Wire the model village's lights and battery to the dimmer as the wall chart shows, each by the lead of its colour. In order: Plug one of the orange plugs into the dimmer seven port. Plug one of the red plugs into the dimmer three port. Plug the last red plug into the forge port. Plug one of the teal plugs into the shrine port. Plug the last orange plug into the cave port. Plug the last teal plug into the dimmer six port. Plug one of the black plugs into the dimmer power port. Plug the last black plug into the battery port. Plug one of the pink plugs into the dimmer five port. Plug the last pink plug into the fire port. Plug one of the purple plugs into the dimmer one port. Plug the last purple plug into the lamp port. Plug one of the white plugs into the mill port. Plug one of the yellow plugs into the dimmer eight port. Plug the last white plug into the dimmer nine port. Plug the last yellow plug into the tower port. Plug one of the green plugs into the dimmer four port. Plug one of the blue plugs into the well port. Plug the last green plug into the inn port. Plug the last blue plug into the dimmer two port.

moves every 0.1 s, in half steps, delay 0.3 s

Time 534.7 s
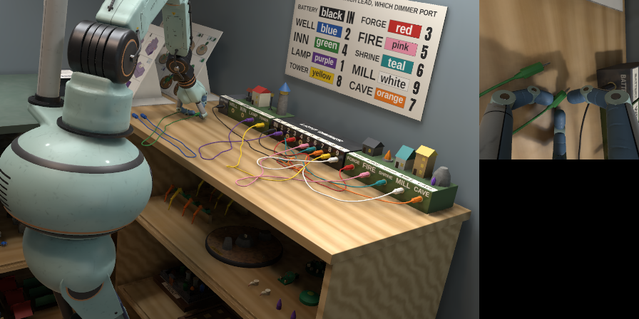C520 R476631718528582550596472493025t500482631i518511633m482512632e452511633

R496508505t500502503i496497500m504496500
Rt500504501m504497500
Rt500504501i496497500
Rt500505500i495498500m505497500
Ri495498500
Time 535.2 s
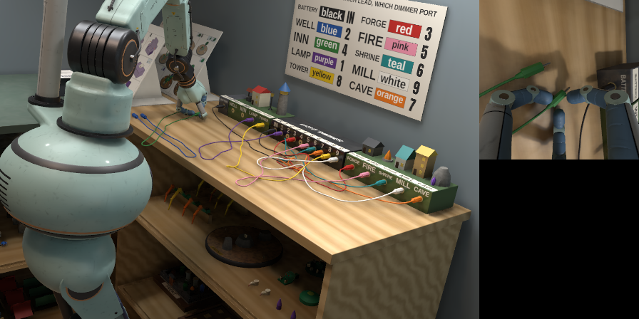C520 R476631718528582550596472493025t500480632i518510633m482510633e452511633

Rt500504500i495498500m504498500
Rt500499500i499499500m501499500
Rt500502498i497498497m504498497
Rt500503497i495497496m505496495
R501500503i496497497m505497496
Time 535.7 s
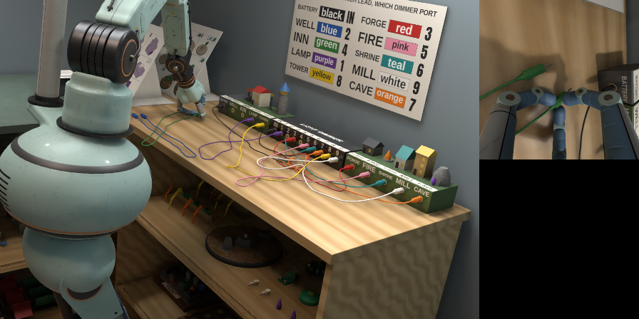C520 R475631718528582550596471494012t500486633i512507633m487508634e451511633

R502490501m505496496
R502480501t500504498
R500472500t500503498i500501501m504495497
R500472500
R498476499i501501502
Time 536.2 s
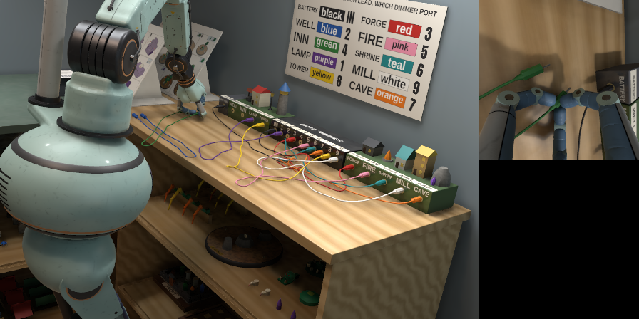C520 R476630719528582550596471494009t500486632i509505630m488508633e451510633

R500486500
hold
Rm503494496
hold
R501498498
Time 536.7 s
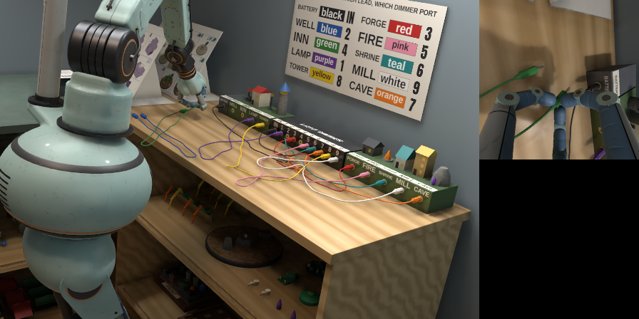C520 R476624719528582550595471493010t500486632i509506632m489508633e451506630

R502488494
R508474490
R519456477502502501500
R531444462502504501500
R543444445503508503500
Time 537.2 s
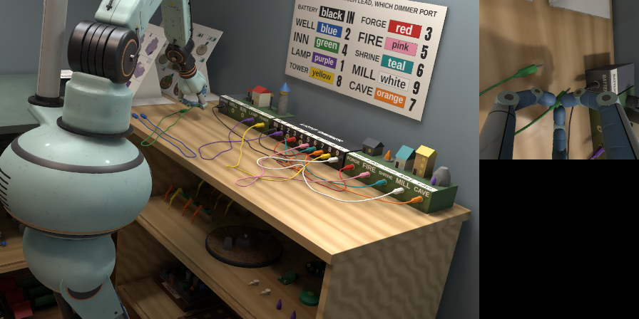C520 R476622718528582550595471494010t500486632i510506632m488507633e451505630

R552450434507510505500t500505497i500499500m504494496
R550460433507510505500
R546466438507510505500
R544472444508508503500t500505496m505493495
R541478447506508502500t500504497i501500500m504495496
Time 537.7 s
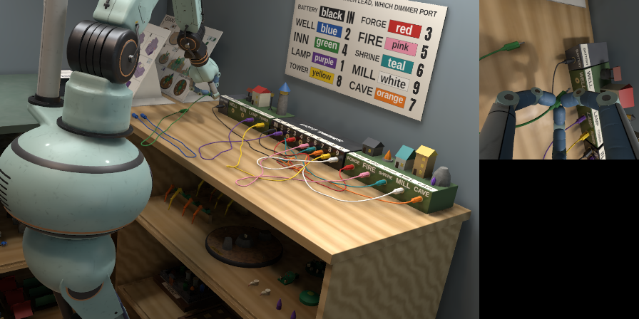C520 R486609707529580552596473488010t500486632i510506632m488507633e455492618

R540482449505508504500
R540484449505508504500
R541486447507508505500t500505497
R544488444508510503500
R550490437508510503500
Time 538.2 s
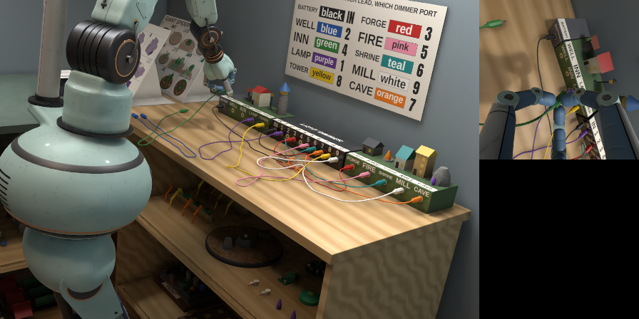C520 R499601690531578554595478478010t500486632i510505632m488507633e459483606

R556492429507510505500
R563496421509512505500
R569502415511514506500
R573510411511514506500
R571518411511514506500
